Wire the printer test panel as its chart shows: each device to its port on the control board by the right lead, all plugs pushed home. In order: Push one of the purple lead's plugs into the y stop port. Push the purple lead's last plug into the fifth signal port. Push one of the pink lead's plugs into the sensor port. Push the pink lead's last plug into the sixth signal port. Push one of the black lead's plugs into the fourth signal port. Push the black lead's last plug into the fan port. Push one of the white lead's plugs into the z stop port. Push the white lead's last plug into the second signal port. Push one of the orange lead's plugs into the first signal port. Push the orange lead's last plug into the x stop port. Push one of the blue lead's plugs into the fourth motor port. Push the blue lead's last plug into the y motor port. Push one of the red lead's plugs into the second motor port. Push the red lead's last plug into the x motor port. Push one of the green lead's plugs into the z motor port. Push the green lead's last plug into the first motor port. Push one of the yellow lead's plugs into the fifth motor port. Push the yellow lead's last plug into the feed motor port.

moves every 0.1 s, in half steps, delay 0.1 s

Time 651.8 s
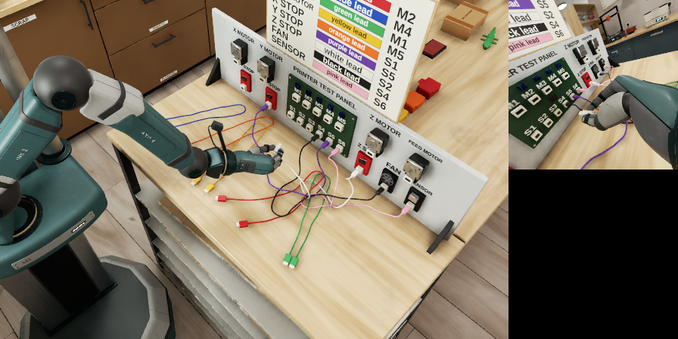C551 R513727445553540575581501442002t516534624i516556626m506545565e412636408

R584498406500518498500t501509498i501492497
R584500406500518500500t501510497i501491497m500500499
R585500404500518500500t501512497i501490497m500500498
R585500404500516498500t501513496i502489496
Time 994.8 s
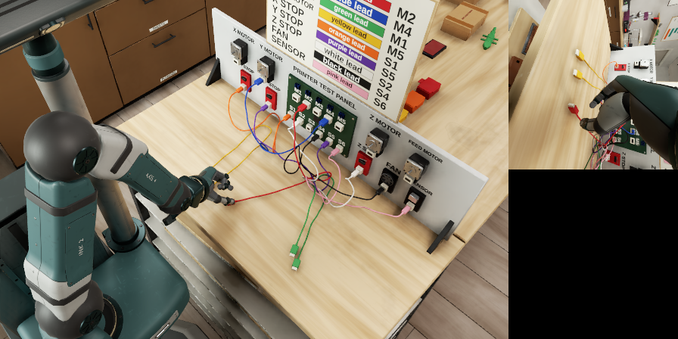C551 R481741422564577508488500599016t515525624i515568625m507543574e431619356

R497528507
R497516507500498500500
R496508509
R496502511
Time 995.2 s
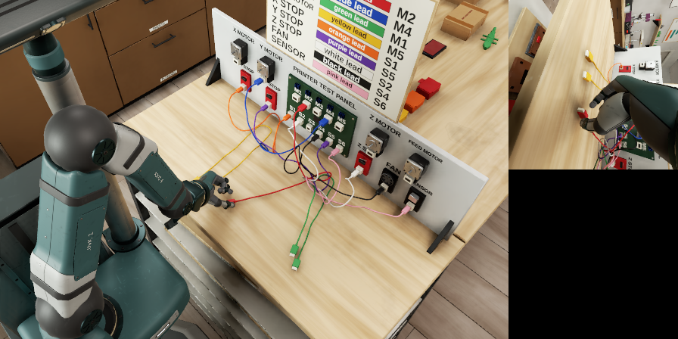C551 R480746424564577508487500599016t515525624i515568625m507543574e435622363

R496502509500498500500
hold
hold
R500498500
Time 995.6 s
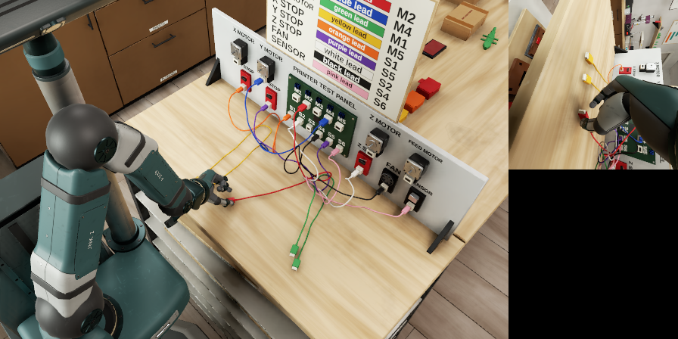C551 R480747425564577509486500599016t515525624i515568625m507543574e435622364

hold
hold
hold
R501490496502500498500
R504478491
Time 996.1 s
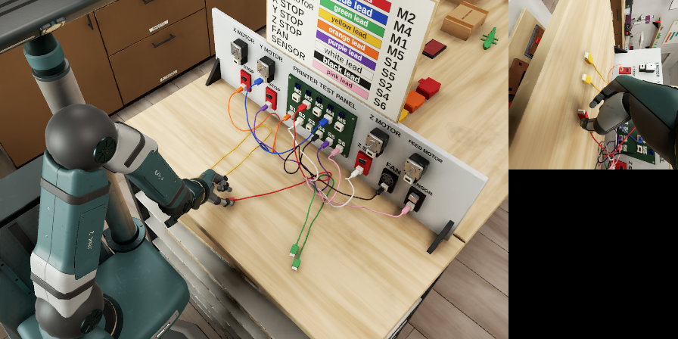C551 R480746425564577509486500599016t515525624i515568625m507543574e435622364

R512474481501504496500
R521476473501506496500
R523482473499506496500
R519488475500506498500
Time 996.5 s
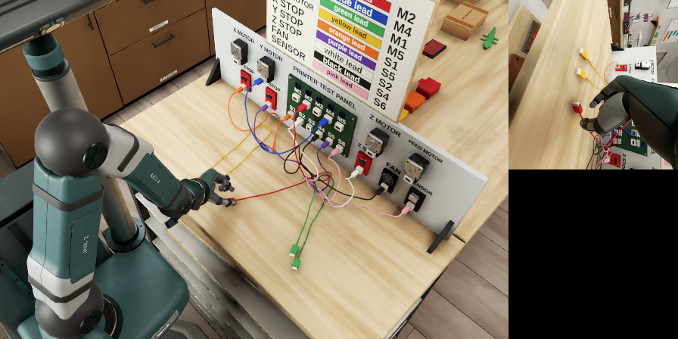C551 R482742422566575509488499599016t515525624i515568625m507543574e433620359

R513494485
hold
hold
hold
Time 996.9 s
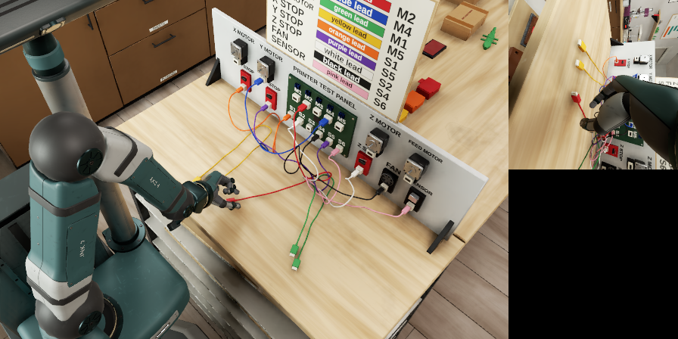C551 R485740419567574507491500600016t515525624i515568625m507543574e433619356

R500498500500500500500 B499500500
B492500499
R500500500 B481500496
B474500495
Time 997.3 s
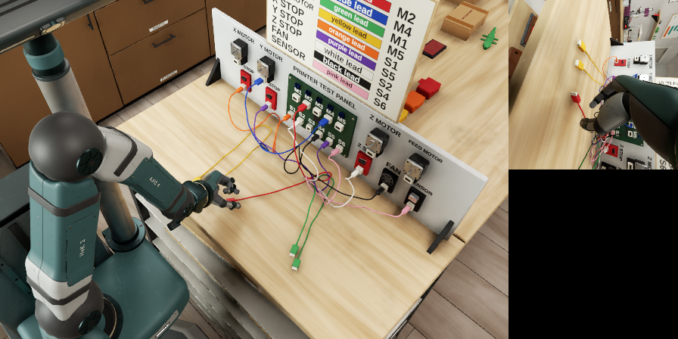C551 R484740419566574507491500600016t515525624i515568625m507543574e432619357

B479500496
hold
hold
hold
